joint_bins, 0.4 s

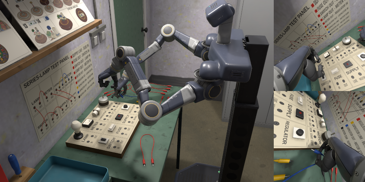R joints 14 104 -137 64 -29 22 138, 633 -53 59, 10 -6 -99, 58 82 1, 0, tips 18 36 106, 19 56 107, 7 45 63, -10 43 56, -22 42 51. L joints 41 84 -51 89 57 -99 33, 568 228 283, 0 0 -100, -100 0 0, 10, tips 18 -30 106, 18 -65 107, 6 -43 75, -10 -40 66, -22 -39 60. Torso joints 576. Base. Camera 78 1194 874, 29 -82 -50, -95 -30 -5

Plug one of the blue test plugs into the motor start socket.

121 128 138 132 97 111 85 0 128 128 128 128 128 128 128 128 128 128 128 128 128 128 128 128 128 128 128 128 128 128 27 128 128 128 128 128 128 128 128 128 128 128 128 128 128 128 128 128 128 128
